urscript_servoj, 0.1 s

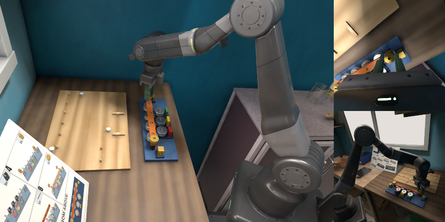R joints 12 45 73 0 61 167, 597 -179 923, 0 0 -100, 3 -100 0, 27. Torso joints 443. Base. Camera 335 555 1509, 18 -75 -64, -92 -36 17
servoj([0.2043, 0.7875, 1.2819, -0.0027, 1.0733, 2.9125])
rq_move(193)
set_torso([0.443])
set_base([0.000, 0.000, 0.0000])

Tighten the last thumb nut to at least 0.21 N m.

servoj([0.2030, 0.7898, 1.2797, -0.0021, 1.0744, 2.9255])
rq_move(255)
set_base([0.000, 0.000, -0.0002])
